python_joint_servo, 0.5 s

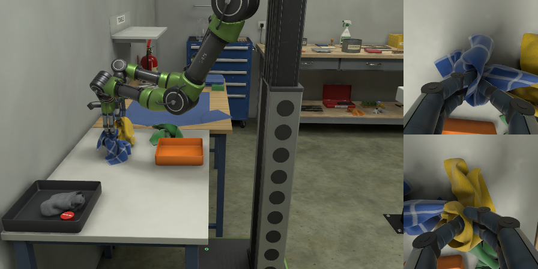R joints 9 16 86 41 -104 93, 563 -229 112, 0 -1 -100, -4 -100 1, 0, tips 0 -11 147, 12 -1 144, -12 0 145. L joints -25 24 74 35 -81 117, 569 -72 114, 0 2 -100, 3 -100 -2, 0, tips 0 15 146, 12 1 144, -12 1 145. Torso joints 708. Base. Camera 180 1397 686, 0 -93 -37, -100 -1 1
right.servo_j([0.159, 0.283, 1.505, 0.709, -1.813, 1.621])
right.gripper.move(0.000)
right.move_thumb(0.000, -0.011, 0.147)
right.move_index(0.012, -0.001, 0.144)
right.move_middle(-0.012, 0.000, 0.145)
left.servo_j([-0.434, 0.427, 1.299, 0.607, -1.407, 2.036])
left.gripper.move(0.000)
left.move_thumb(0.000, 0.015, 0.146)
left.move_index(0.012, 0.001, 0.144)
left.move_middle(-0.012, 0.001, 0.145)
torso.move(0.708)
base.move(0.000, 0.000, 0.000)

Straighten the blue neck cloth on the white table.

right.servo_j([0.137, 0.276, 1.507, 0.707, -1.783, 1.636])
right.move_thumb(0.000, 0.022, 0.127)
right.move_index(0.012, -0.018, 0.135)
right.move_middle(-0.012, -0.018, 0.134)
left.servo_j([-0.415, 0.419, 1.304, 0.610, -1.411, 2.026])
left.move_thumb(0.000, -0.016, 0.129)
left.move_index(0.012, 0.016, 0.136)
left.move_middle(-0.012, 0.019, 0.134)
